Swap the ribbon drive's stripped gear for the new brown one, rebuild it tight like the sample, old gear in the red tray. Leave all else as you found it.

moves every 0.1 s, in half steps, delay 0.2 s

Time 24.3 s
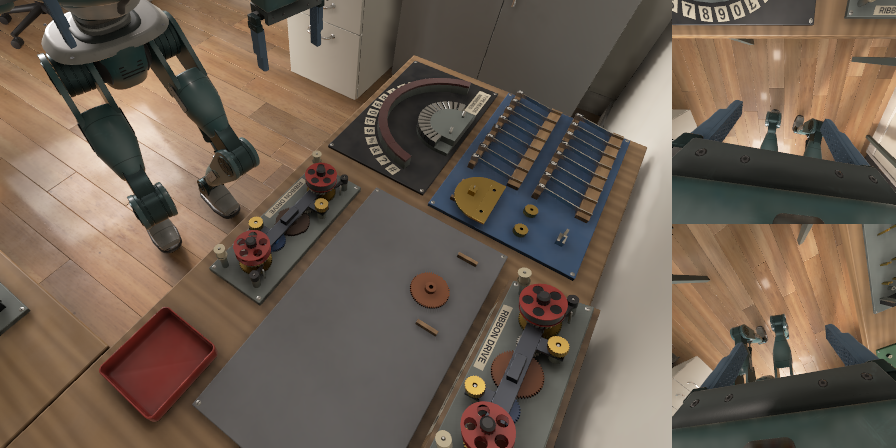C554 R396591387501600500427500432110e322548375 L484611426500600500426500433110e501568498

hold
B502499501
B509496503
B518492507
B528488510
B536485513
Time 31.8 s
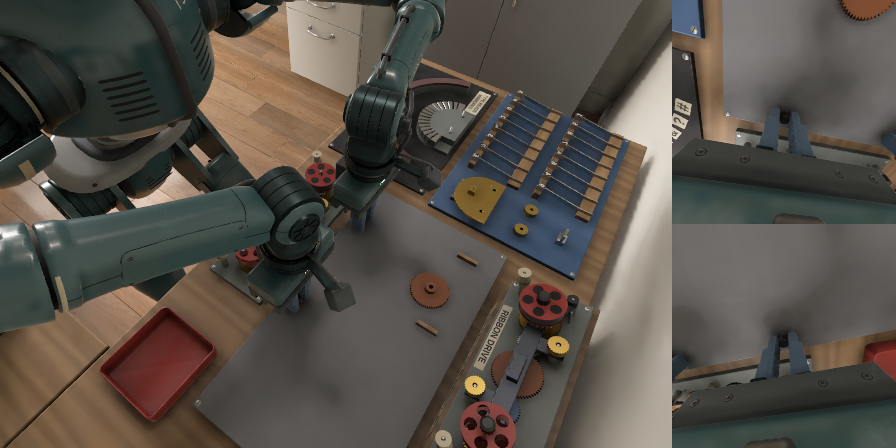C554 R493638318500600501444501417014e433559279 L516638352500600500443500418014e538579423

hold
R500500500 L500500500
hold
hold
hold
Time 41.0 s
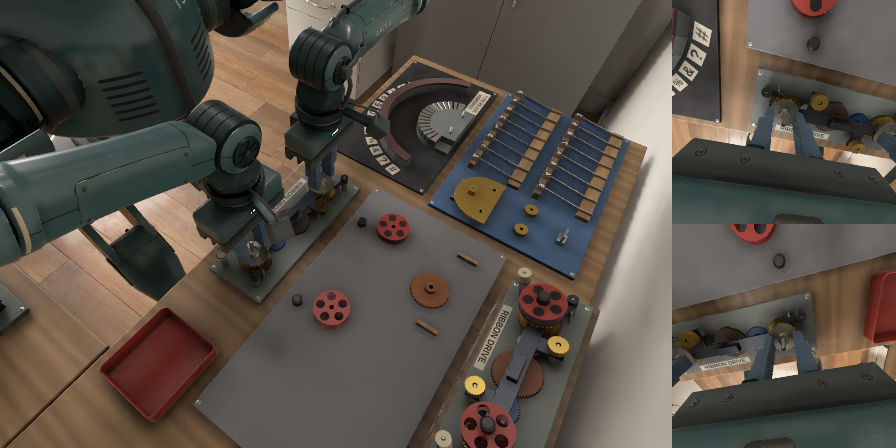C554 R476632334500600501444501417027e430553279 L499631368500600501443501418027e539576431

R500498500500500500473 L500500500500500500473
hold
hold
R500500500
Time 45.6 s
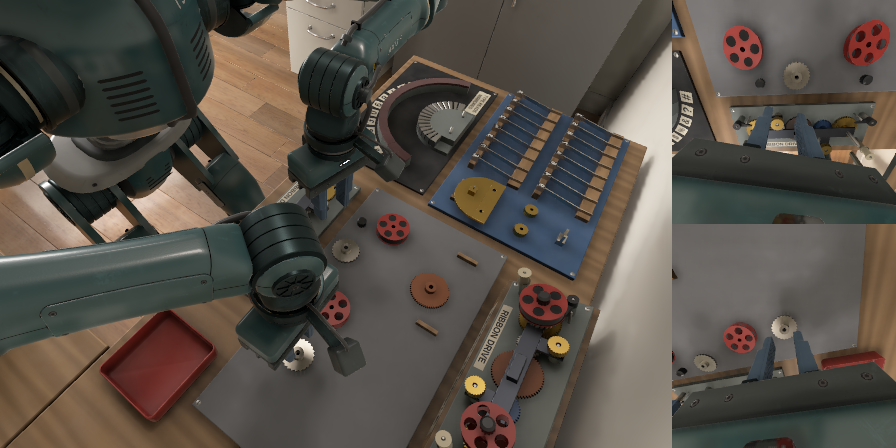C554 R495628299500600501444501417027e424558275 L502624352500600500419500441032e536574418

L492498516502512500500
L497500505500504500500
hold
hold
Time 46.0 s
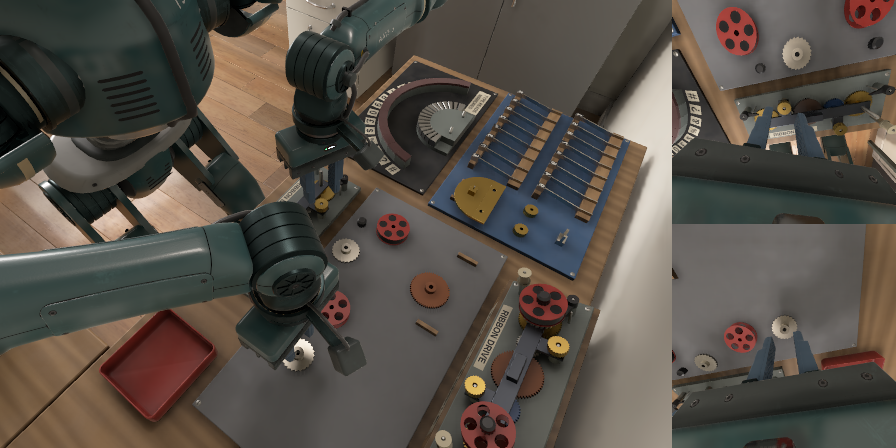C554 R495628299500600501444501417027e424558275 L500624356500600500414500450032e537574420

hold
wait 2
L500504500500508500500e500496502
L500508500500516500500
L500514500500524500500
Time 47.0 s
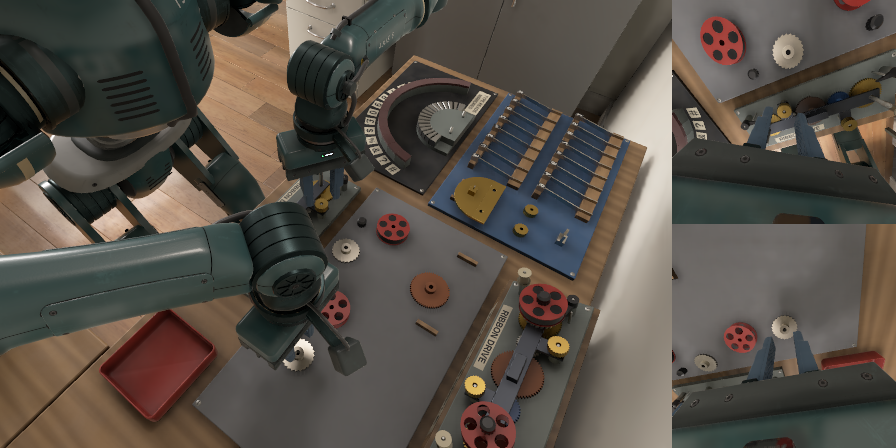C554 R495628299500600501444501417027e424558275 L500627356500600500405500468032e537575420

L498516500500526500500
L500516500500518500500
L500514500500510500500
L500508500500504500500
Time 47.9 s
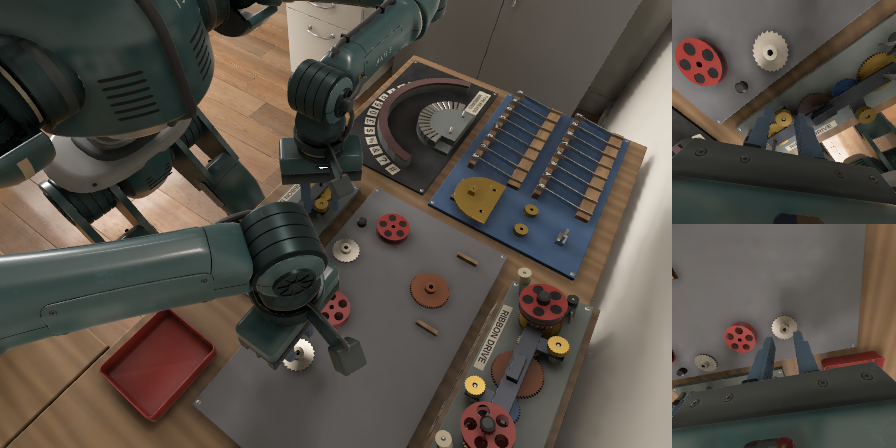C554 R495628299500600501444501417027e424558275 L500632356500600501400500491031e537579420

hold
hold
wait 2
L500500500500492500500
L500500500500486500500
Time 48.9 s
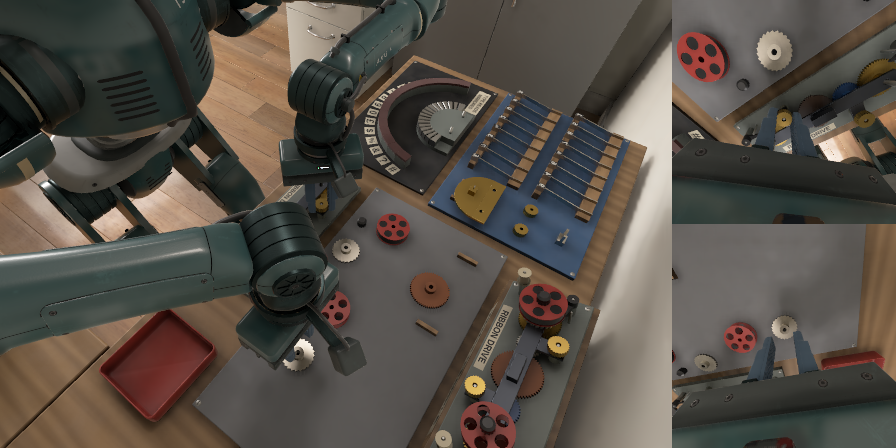C554 R495628299500600501444501417027e424558275 L500632356500600501401500485020e537579420

L500500500500420500500e500494502
L500500500500404500500
L500500500500404500500
L500500500500402500500e500494502
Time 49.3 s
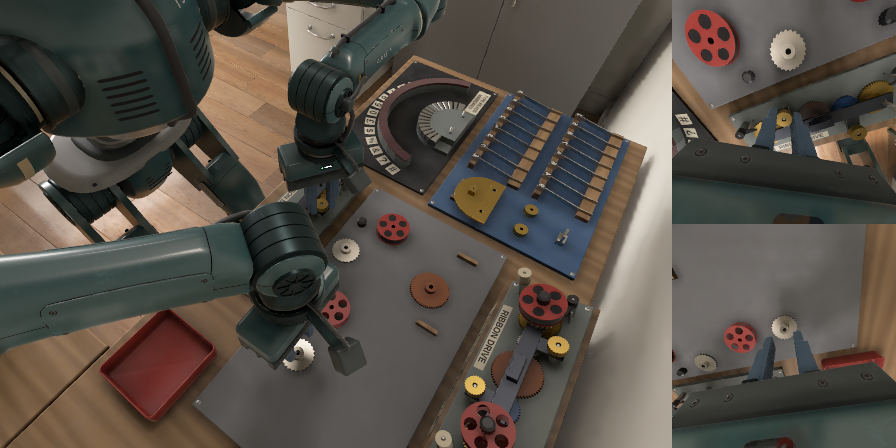C554 R495628299500600501444501417027e424558275 L500632356500600501410500457020e537578420

L500500500500404500500
L500500500500404500500
L500500500500404500500e497492497
L500500500500402500500
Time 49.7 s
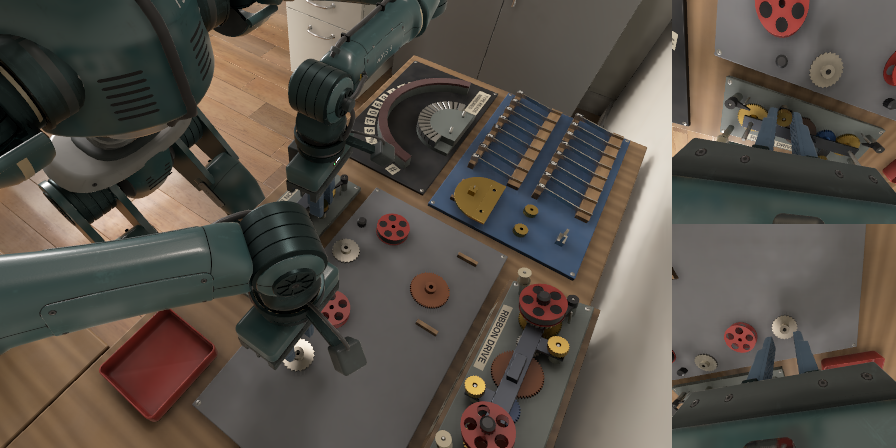C554 R495628299500600501444501417027e424558275 L500632356500600500460500408020e537577421

L500500500502404500500
L500500500502404500500
L500500500500418498510
L500500500500488500507
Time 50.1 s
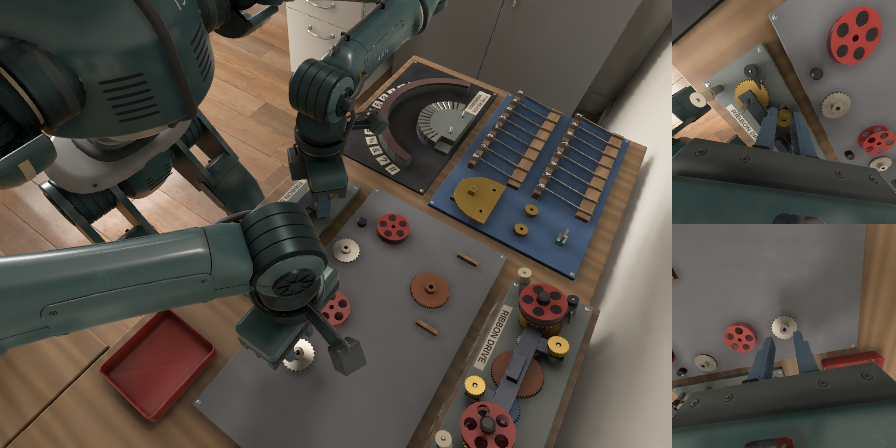C554 R495628299500600501444501417027e424559275 L500632356499600500530500405020e537576421

L500500500500568500500e500496500
L500500500500604500500
L500500500500612500500
L500500500500612500500
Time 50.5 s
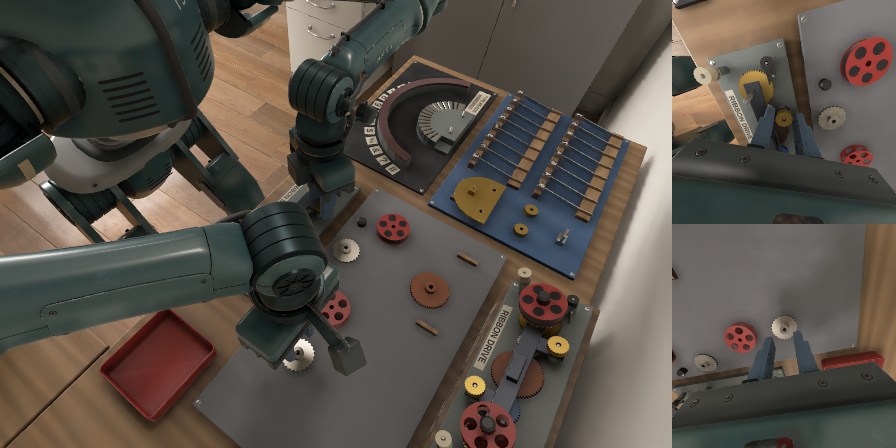C554 R495628299500600501444501417027e424558275 L500632355500600500530500405027e537576421

L500500500500612500500
L500500500500612500500
L500500500500612500500e500500500
L500500500500612500500
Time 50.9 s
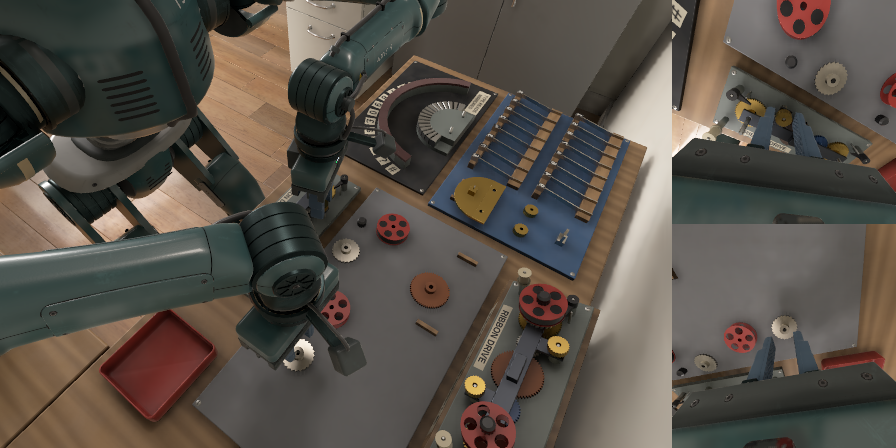C554 R495628299500600501444501417027e424558275 L500632356500600500459500409027e537577421

L500500500500612500500
L500500500500612500500
L500500500500612500500
L500500500500612500500e500498500
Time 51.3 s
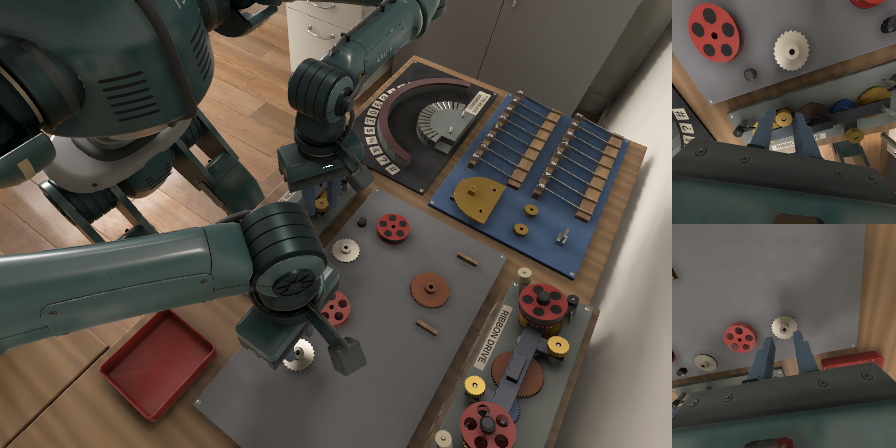C554 R495628299500600501444501417027e424558275 L500632356500600500402500479027e537579421

L500500500500612500500
L500500500500612500500
L500502500500612500500
L500500500500612500500
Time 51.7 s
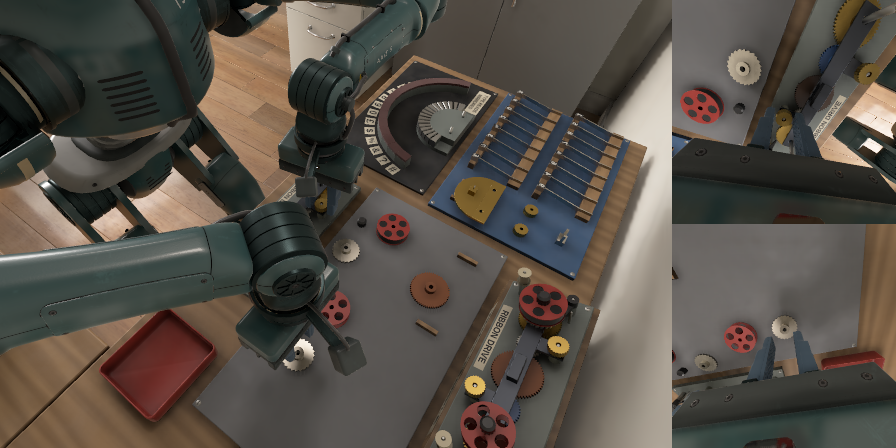C554 R495628299500600501444501417027e424558275 L500632356500600500419500559027e537579420

L500500500500612500500
L500500500500612500500e500500500
L500500500500612500500
L500500500500614500500
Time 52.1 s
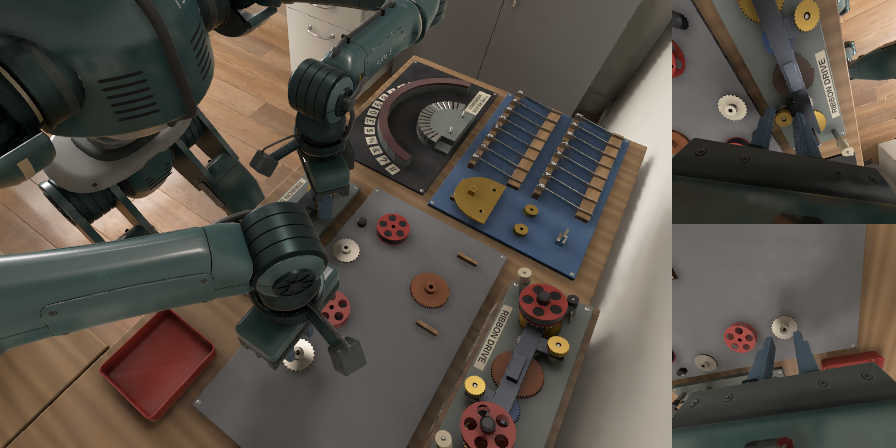C554 R495628299500600501444501417027e424558275 L500632356500600500478500598027e537581420

L500500500500614500500
L500500500500610500500e500500500
L500500500500596500487
L500500500500520500500
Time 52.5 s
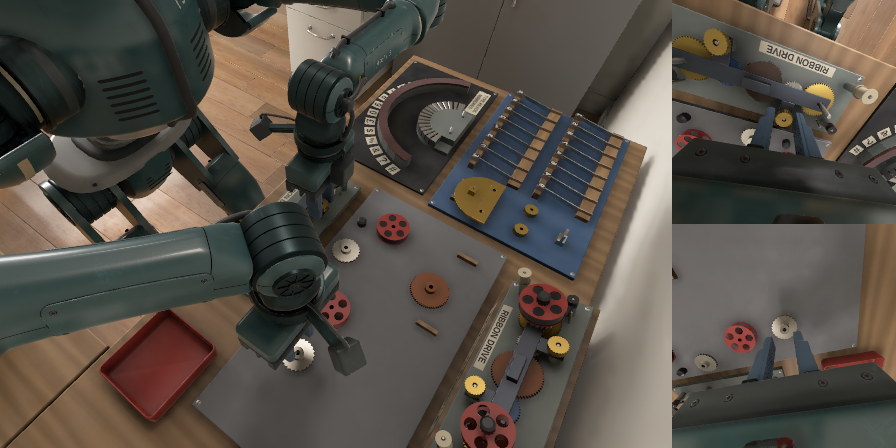C554 R495628299500600501444501417027e424558275 L500632356500600500566500575027e537581420

L500500500500438500500
L500500500500396500500e500496502
L500500500500388500500
L500500500500386500500
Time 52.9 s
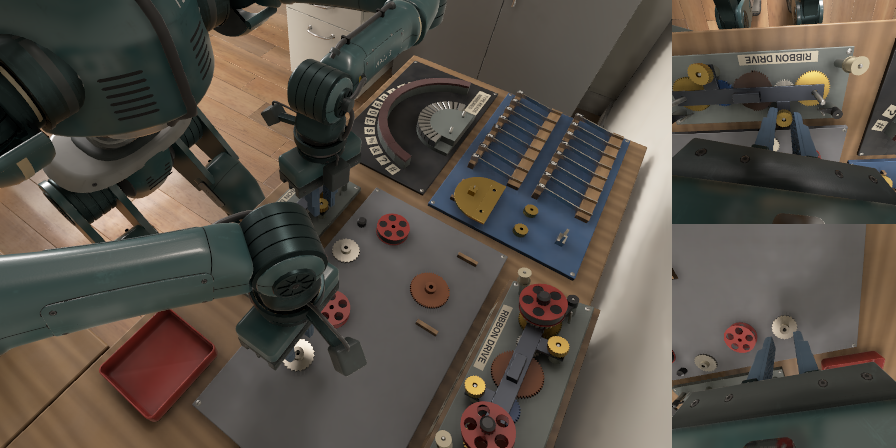C554 R495628299500600501444501417027e424558275 L500632356500600500571500570020e537581420

L500500500500388500500e500494502
L500500500500388500500
L500500500500388500500
L500500500500386500500e500496500
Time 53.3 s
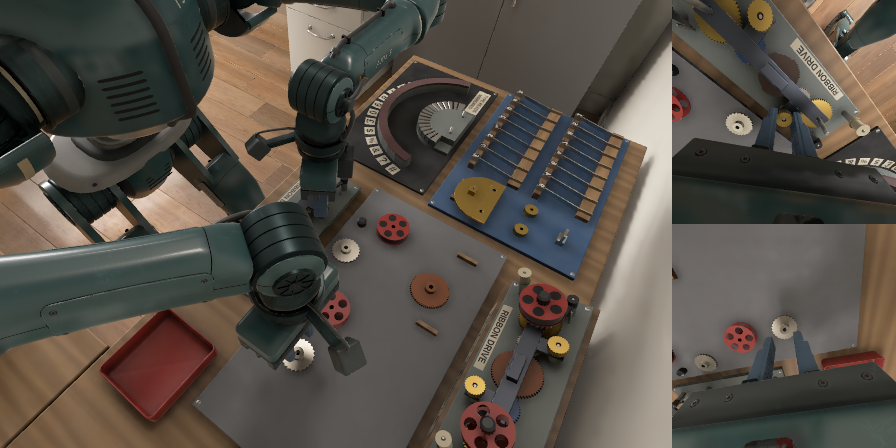C554 R495628299500600501444501417027e424558275 L500632356500600500486500599020e537580420

L500500500502386500500
L500500500502388500500
L500500500500388500500e500494502
L500500500500388500500
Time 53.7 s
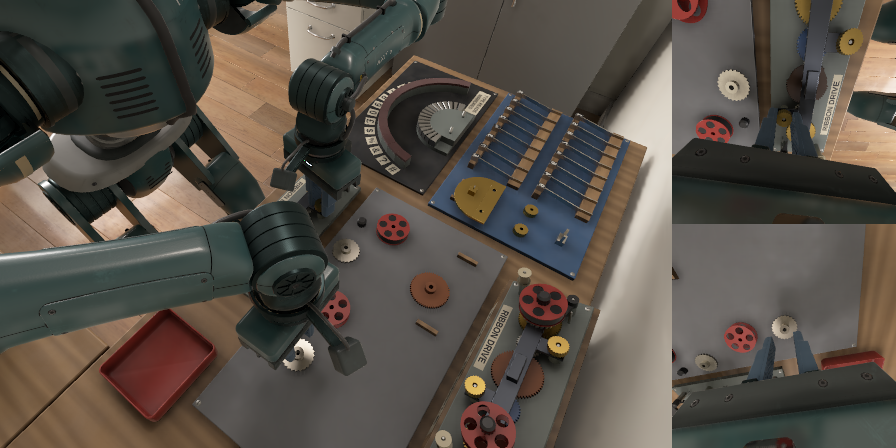C554 R495628299500600501444501417027e424558275 L500632355500600500417499555020e537580420

L500500500500388500500
L500500500502388500500e500494500
L500500500502388500500
L500500500500388498500
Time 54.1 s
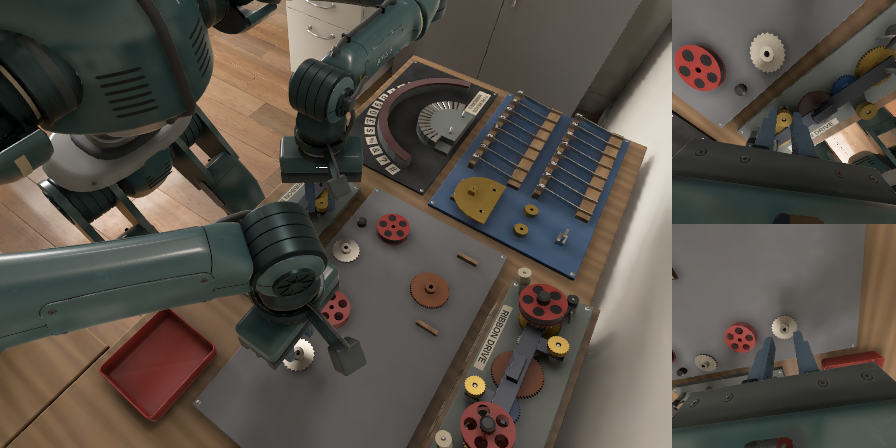C554 R495628299500600501444501417027e424558275 L500632355499600500401499486020e538579421

L500500500500388498500e500492502
L500500500500388500500
R500500498 L500500500500388500500
L500500500500388500500e497492497
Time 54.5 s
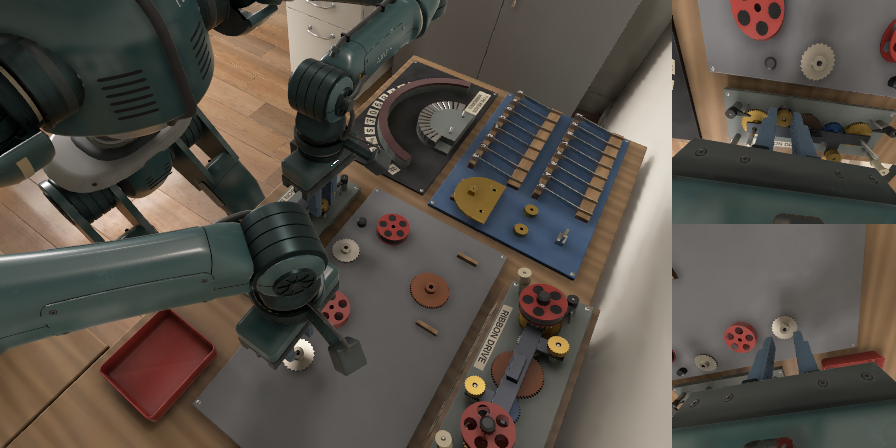C554 R495628299500600501444501417027e424558275 L500632356500600500452500412020e537577421

L500500500500388500500
L500500500502386500500
L500500500502394500500
L500500500500434500500
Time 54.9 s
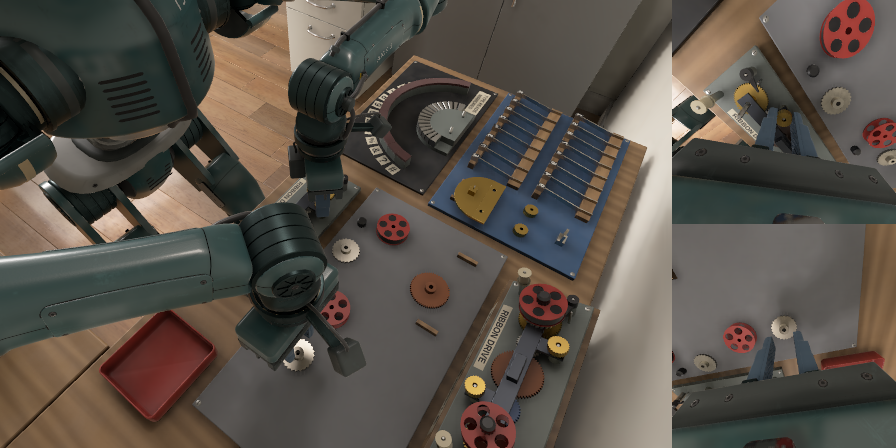C554 R495628299500600501444501417027e424559275 L500632356500600500533500406020e537576421

hold
L500500500500496500500
hold
hold
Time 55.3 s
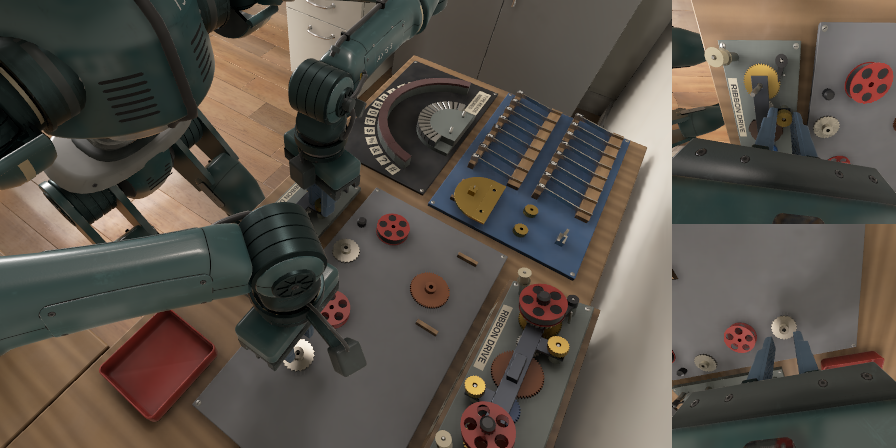C554 R495628299500600501444501417027e424559275 L500632356500600500567501426020e537576421

L500500500500546500510e500494500
L500500500500594500507
L500500500500612500500
L500500500500612500500
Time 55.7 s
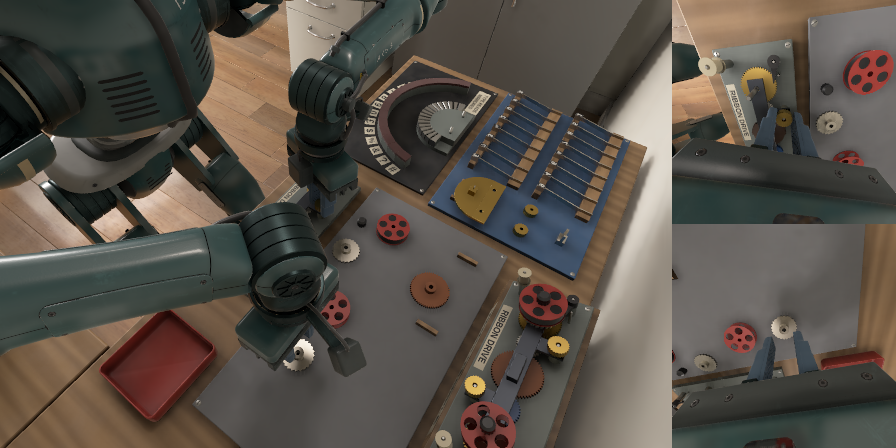C554 R495628299500600501444501417027e424559275 L500632356500600500549501413026e537576421

L500500500500612500500
L500500500500612502500
L500500500500612502500e500500500
L500500500500612500500
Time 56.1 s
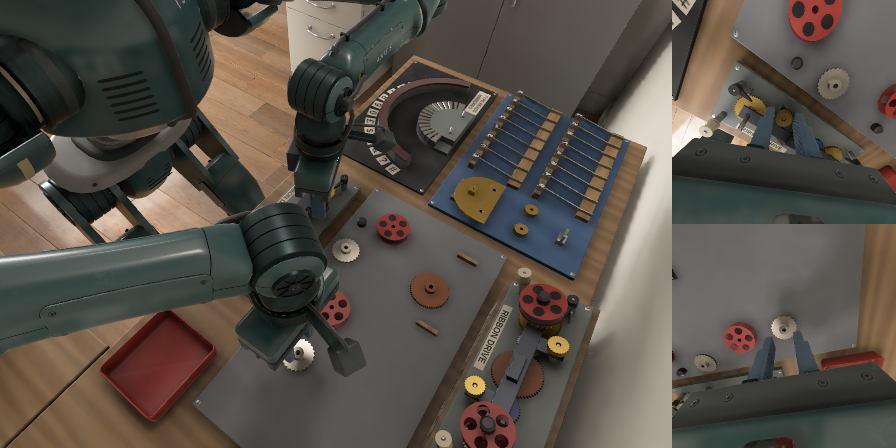C554 R495628299500600501444501417027e424558275 L500632356500600500468500405027e537577420

L500500500500610500500
L500500500500612500500
L500500500500612500500
L500500500500612500500e500500500
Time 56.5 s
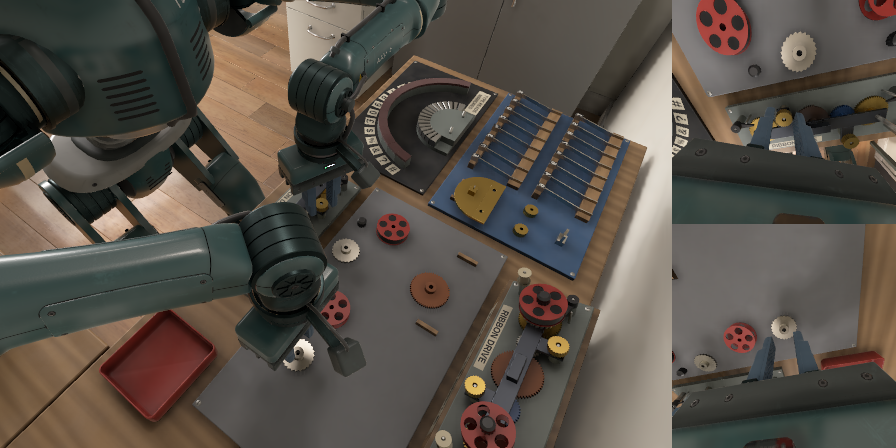C554 R495628299500600501444501417027e424558275 L500632355500600501405500469027e537578420

L500500500500614500500
L500500500500614502500
L500500500500612502500
L500500500500612500500
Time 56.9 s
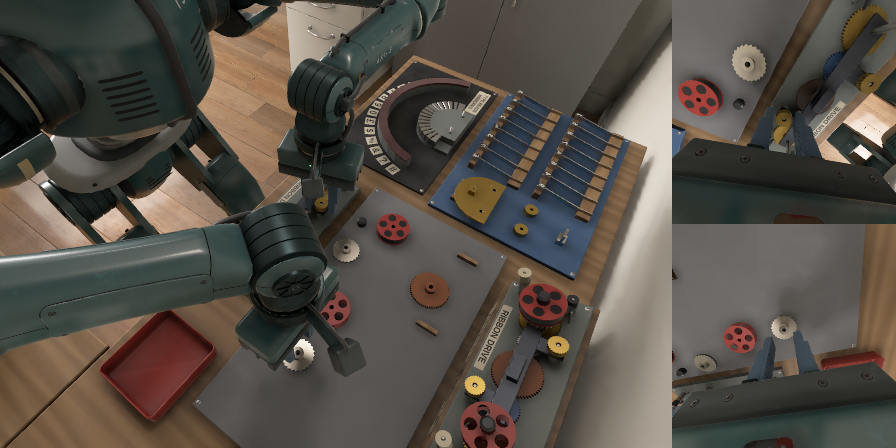C554 R495628299500600501444501417027e424559275 L500632355500600500409500541027e537579420

L500500500500612500500e500500498
L500500500500612500500
L500500500498612500500
L500500500500612502500
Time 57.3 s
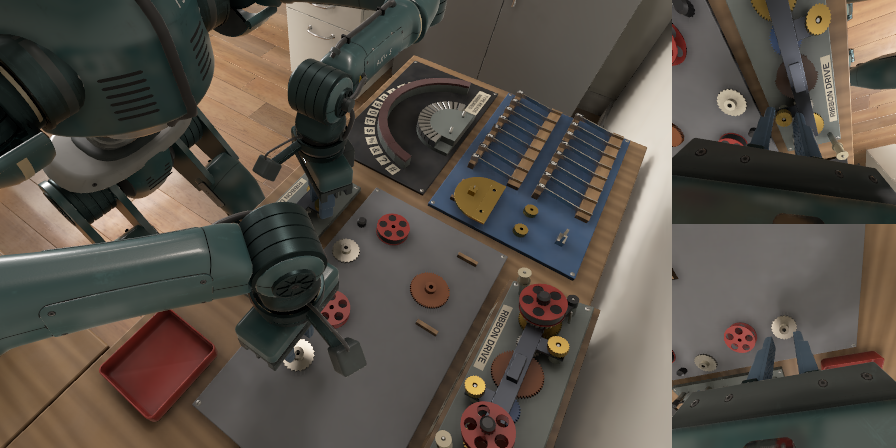C554 R495628299500600501444501417027e424558275 L500632355500600501479499598027e537580420

L500500500500612500500e500500500
L498500500500612500500
L500500500500612500500
L500500500500596502487
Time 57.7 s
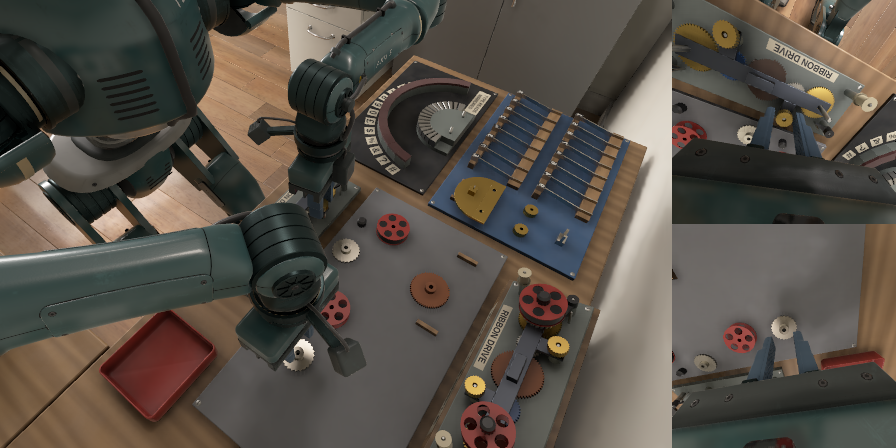C554 R495628299500600501444501417027e424558275 L500632355500600501549500587027e537581420

L500500500500520500500
L500500500500436500500e500494502
L500500500500396500500
L500500500500388498500
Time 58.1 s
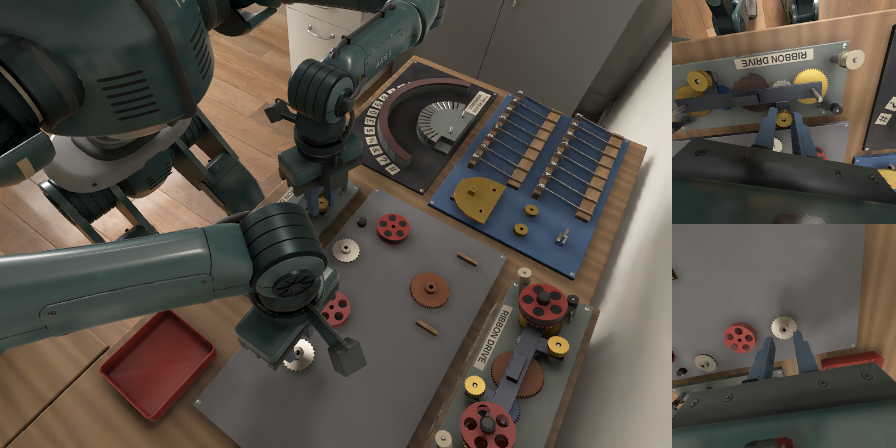C554 R495628299500600501444501417027e424558275 L500632356500600501571500570020e537581420

L500500500500388498500e500496502
L500500500500386500500
L500500500500388500500
L500500500500388500500e500494502
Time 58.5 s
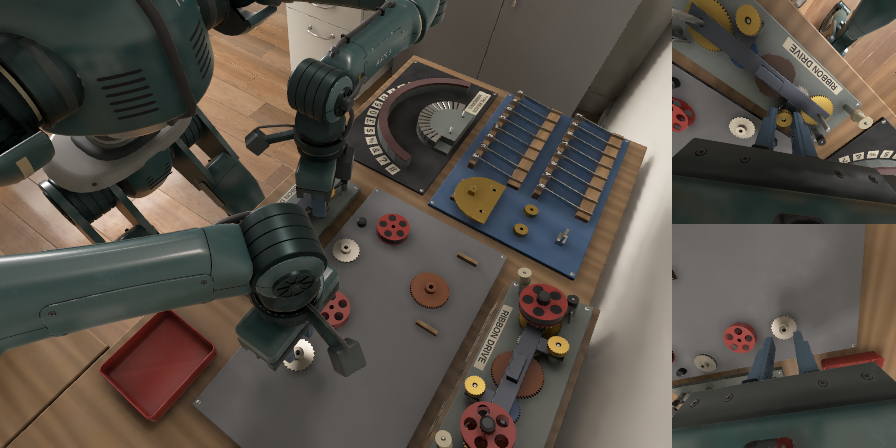C554 R495628299500600501444501417027e424558275 L500632356500600500496500600020e537580420

L500500500500388500500
L500500500500386500500
L500500500500388500500e500496500
L500500500502388500500
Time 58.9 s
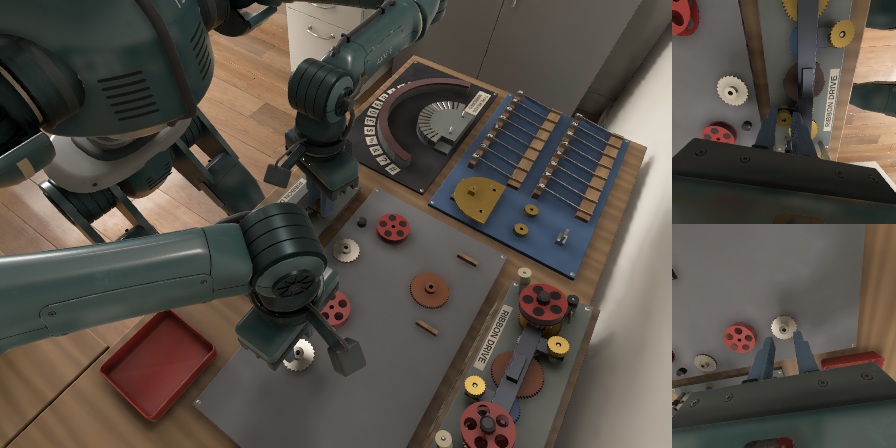C554 R495628299500600501444501417027e424558275 L500632355500600500423500564020e537580420

L500500500502388500500e500490500
L500500500500388500500
L500500500500386500500
L500500500500388500500
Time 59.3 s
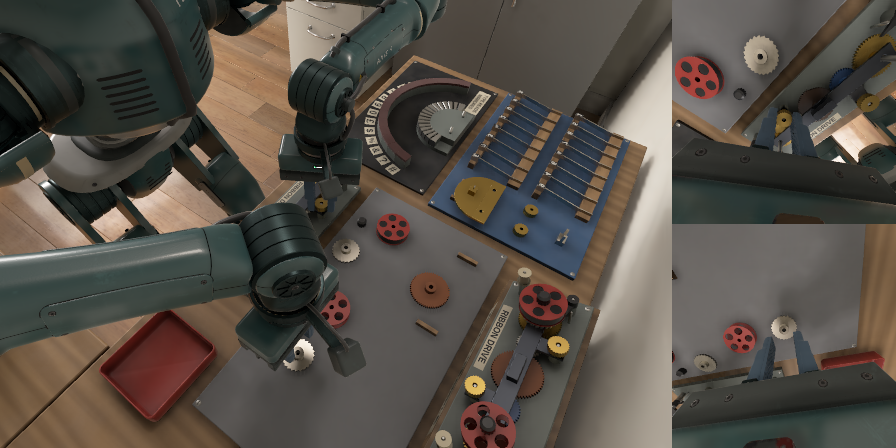C554 R495628299500600501444501417027e424558275 L500632355500600501400500497020e537578420

L500500500500388500500e500494502
L500500500500388498500
L500500500500388498500
L500500500500388500500e497492497
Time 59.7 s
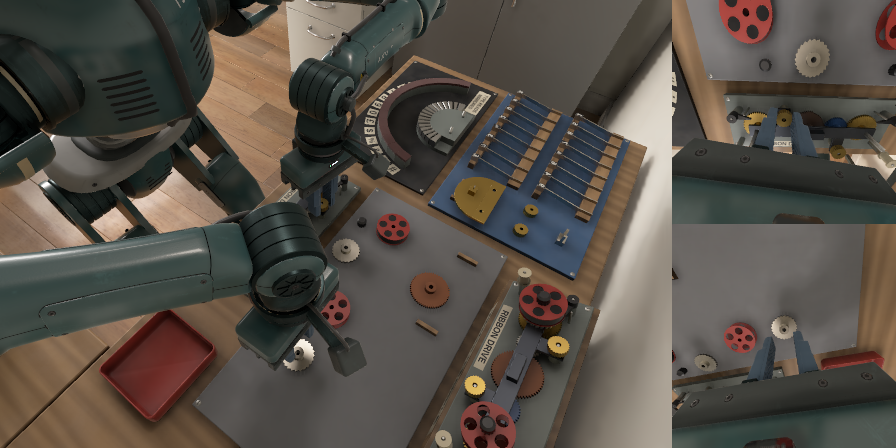C554 R495628299500600501444501417027e424558275 L500632355500600500444500417020e537577421

L500500500500386500500
L500500500500388500500
L500500500500390500500
L500500500500404500510e500492500
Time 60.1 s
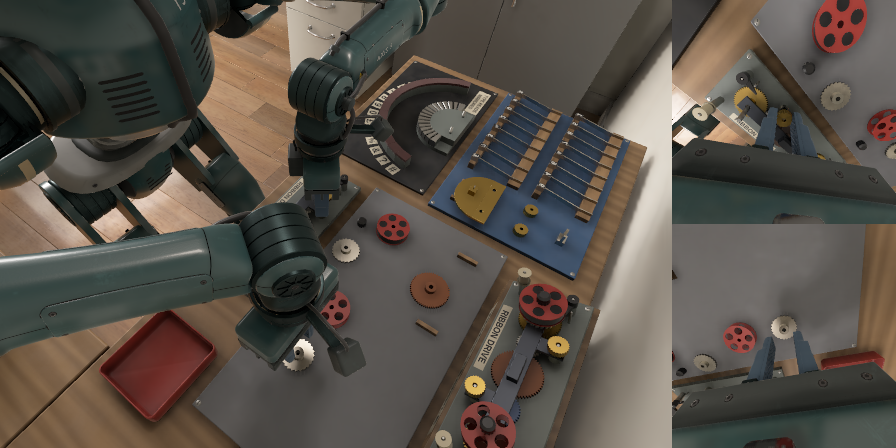C554 R495628299500600501444501417027e424559275 L500632356500600500524500403020e537576421

L500500500500478500507
L500500500500562500500
L498500500500604500500
L500500500500612500500
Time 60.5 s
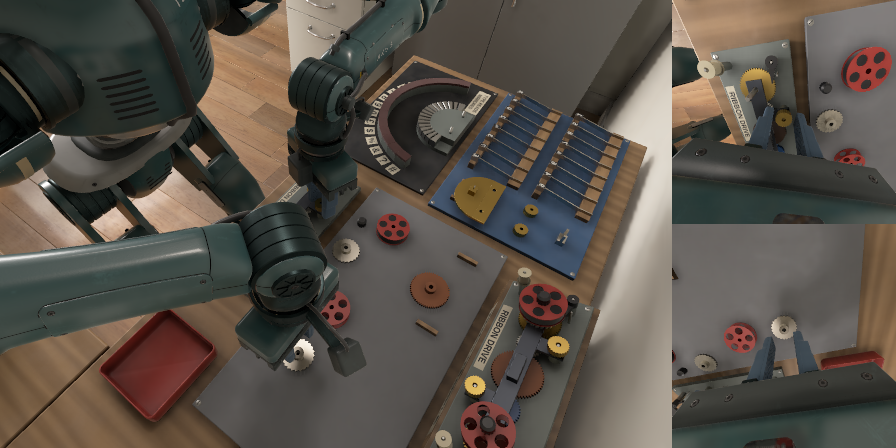C554 R495628299500600501444501417027e424558275 L500632356500600500540500408027e537576421

L500500500500612500500e500504500
L500500500500612500500
L500500500500612500500
L500500500500612500500
